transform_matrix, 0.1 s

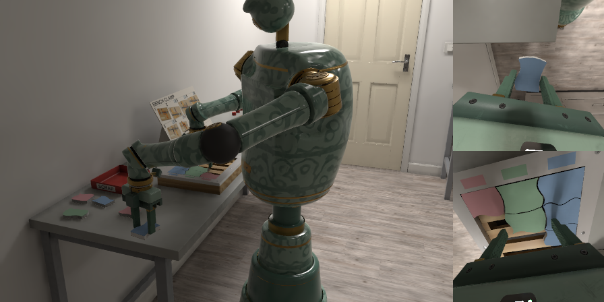R 205 -402 72, -1 0 -100, 79 -61 -1, 90. L 497 102 100, 1 1 -100, -59 81 1, 49. Base. Camera 608 1215 708, -29 -90 -33, -95 31 -1
right matrix: 0.609 0.793 -0.008 0.205 0.793 -0.609 -0.002 -0.402 -0.007 -0.005 -1.000 0.072; gripper: 0.090
left matrix: -0.807 -0.590 0.006 0.497 -0.590 0.807 0.010 0.102 -0.011 0.005 -1.000 0.100; gripper: 0.049
base: 0.000 0.000 0.000

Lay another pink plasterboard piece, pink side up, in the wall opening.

right matrix: 0.669 0.743 -0.009 0.225 0.743 -0.669 -0.002 -0.388 -0.007 -0.005 -1.000 0.092
left gripper: 0.039
